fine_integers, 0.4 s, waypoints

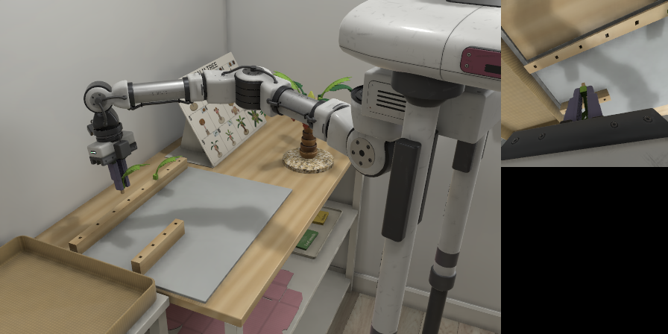R 808 223 150, -16 -2 -99, 12 -99 0, 11. Base. Camera -159 865 774, 57 -67 -46, -76 -64 -1
80789,22316,15002,31146,1846,-2501,1094,0,0,0

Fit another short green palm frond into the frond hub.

74866,9457,21532,31295,-2831,-2867,0,-3,5,2
